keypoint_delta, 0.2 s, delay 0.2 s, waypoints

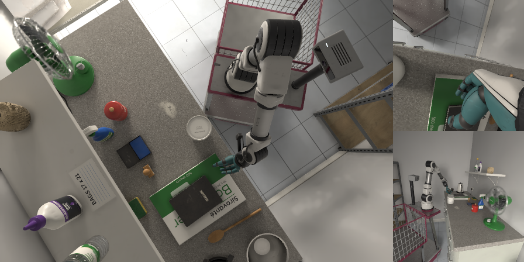R 99 1009 -81, -82 49 -29, 55 81 -18, 46, tips 15 16 125, 21 77 126, 4 78 126, -12 78 122. Camera 1131, 0 100 8, 100 0 0

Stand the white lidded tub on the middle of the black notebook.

R514517482485462581457464527t500500499i499500500m500501500r500499500
